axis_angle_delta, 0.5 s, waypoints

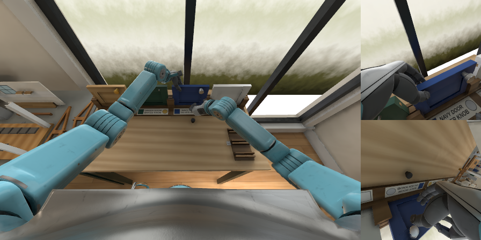R 554 -107 139, 91 -12 -40, -13 83 -55, 37, tips 15 21 124, 24 73 125, 7 73 125. L 648 4 172, 0 -42 -91, -100 -1 0, 18, tips 15 -29 125, 23 -62 126, 6 -63 126. Base. Head 0 56. Camera 114 0 631, 56 0 -83, 0 -100 0

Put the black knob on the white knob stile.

right position: -1.7 1.6 -3.7; rotation: 0.35 0.87 -0.35 40.7; gripper: 3.8; thumb: 0.0 0.0 0.0; index: 0.0 0.0 0.0; middle: 0.0 0.0 0.0
left position: -0.5 2.6 3.6; rotation: -0.07 -1.00 -0.01 0.5; gripper: 2.6; thumb: 0.0 0.3 -0.1; index: 0.0 -0.5 -0.1; middle: 0.0 -0.5 -0.1
base: 0.0 0.0 0.0
